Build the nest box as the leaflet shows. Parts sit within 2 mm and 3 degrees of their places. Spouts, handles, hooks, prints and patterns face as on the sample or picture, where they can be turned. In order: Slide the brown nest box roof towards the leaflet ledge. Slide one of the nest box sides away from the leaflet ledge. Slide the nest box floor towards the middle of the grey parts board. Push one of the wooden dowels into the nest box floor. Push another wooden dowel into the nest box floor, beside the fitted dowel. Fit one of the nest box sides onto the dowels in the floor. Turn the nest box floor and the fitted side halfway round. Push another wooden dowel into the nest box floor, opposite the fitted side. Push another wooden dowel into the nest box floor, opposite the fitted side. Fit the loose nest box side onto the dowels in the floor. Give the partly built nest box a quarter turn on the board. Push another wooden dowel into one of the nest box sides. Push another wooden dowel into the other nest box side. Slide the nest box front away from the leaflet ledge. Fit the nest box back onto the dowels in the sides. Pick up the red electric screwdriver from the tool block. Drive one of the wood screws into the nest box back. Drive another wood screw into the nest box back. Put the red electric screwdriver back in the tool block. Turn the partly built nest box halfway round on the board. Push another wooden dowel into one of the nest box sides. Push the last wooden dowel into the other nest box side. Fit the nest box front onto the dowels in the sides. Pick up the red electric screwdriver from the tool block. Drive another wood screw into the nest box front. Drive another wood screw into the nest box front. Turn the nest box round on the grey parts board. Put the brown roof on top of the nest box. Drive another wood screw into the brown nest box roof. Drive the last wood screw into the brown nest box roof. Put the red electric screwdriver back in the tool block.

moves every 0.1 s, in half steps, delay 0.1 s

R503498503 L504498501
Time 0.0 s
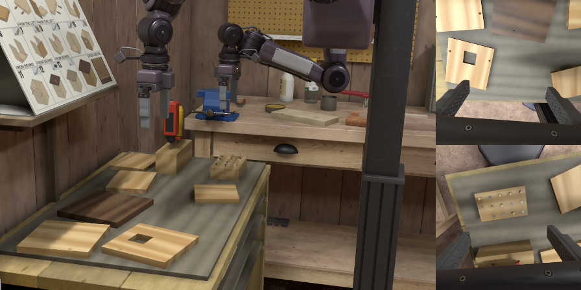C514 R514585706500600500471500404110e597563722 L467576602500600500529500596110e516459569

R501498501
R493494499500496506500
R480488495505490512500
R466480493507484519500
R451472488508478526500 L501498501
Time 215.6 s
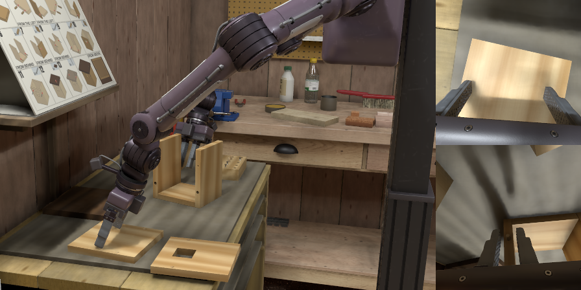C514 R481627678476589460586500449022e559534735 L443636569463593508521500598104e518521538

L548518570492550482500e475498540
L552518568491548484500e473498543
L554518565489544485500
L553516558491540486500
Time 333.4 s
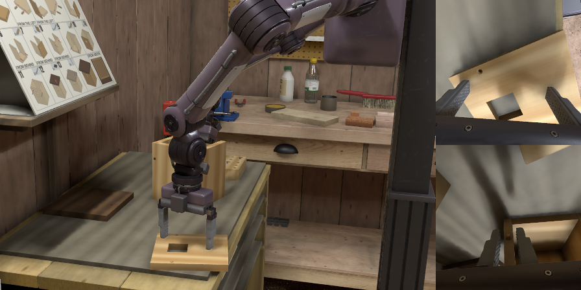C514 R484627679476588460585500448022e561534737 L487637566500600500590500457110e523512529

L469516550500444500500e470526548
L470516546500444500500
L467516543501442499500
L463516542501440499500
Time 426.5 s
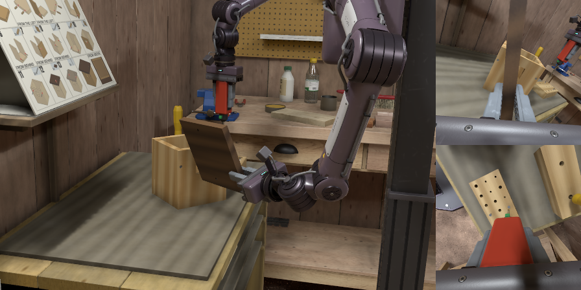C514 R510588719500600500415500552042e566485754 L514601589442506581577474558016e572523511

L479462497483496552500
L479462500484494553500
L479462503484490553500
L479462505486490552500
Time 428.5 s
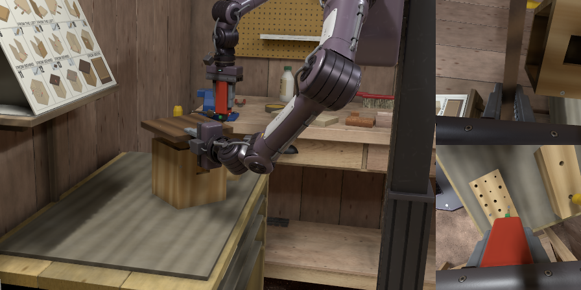C514 R510588719500600500415500552042e566485754 L485589624445499584501600501016e556535520

L499504507501500501500
L501498501
L503498497504500501500
hold
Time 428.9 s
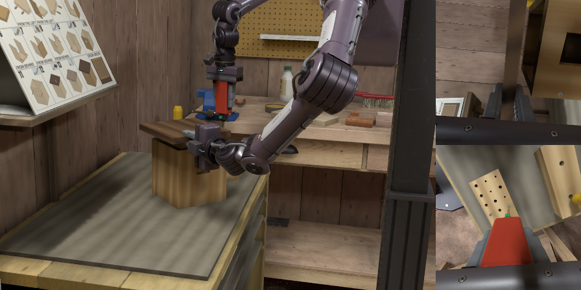C514 R510588719500600500415500552042e567485754 L484590625445500584500600500016e555537521

L503496500
hold
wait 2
L504494498
hold
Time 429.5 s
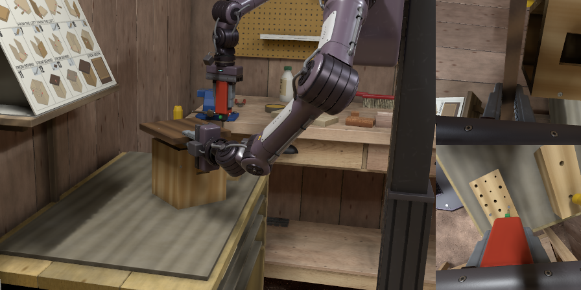C514 R510588719500600500415500552042e566485754 L484591625445499584500600501016e556538522

hold
hold
R503502500
R503506500
R501512501
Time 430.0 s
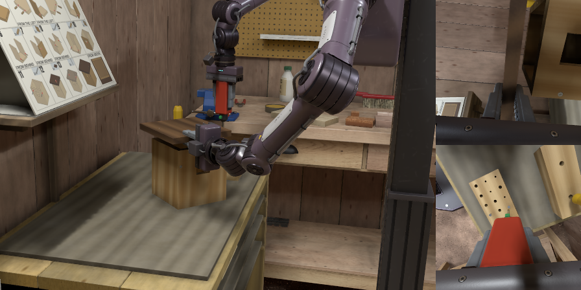C514 R510589719500600500415500552042e566486754 L484590625445499584500600501016e556537521

R501514501
R503512503
R503508500
R503502500
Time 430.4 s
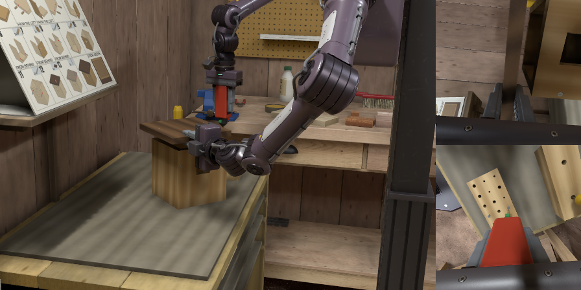C514 R510592719500600500414500552042e566487753 L484590625445499584500600501016e556537521

hold
hold
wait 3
R504496501
hold
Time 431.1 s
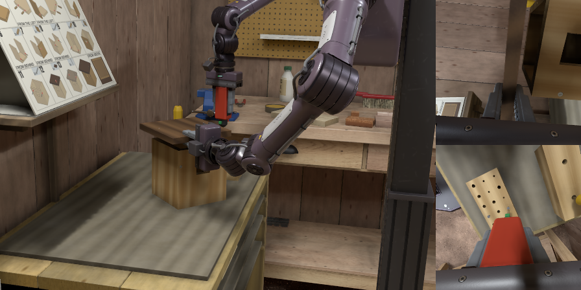C514 R510593719500600500415500552042e565487753 L484590625445499584500600501016e556537521

hold
hold
R503500500 L504500501
R501506499 L506502503
R501512499 L510506507
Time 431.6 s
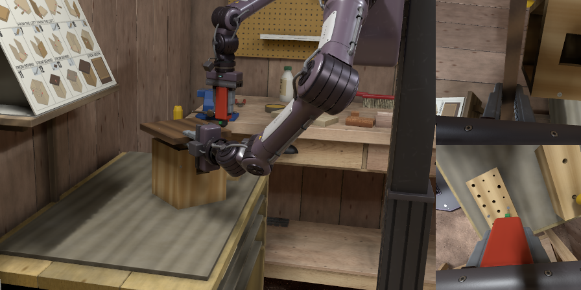C514 R510593719500600500415500552042e566487753 L484591625445499584500600501016e556538521

R503514500 L513510509
R503514500 L515512511
R503512500 L515512511501502501500
R504508498 L515514511
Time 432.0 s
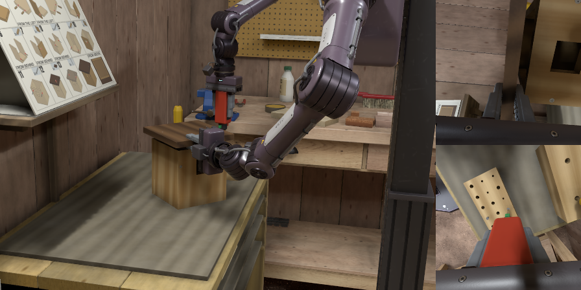C514 R510596719500600500415500552042e565489753 L487594627445499584500600501016e556540523

R506510500 L513512509
R504510501 L509508508
L506504505
R504502501 L504500504e492500503
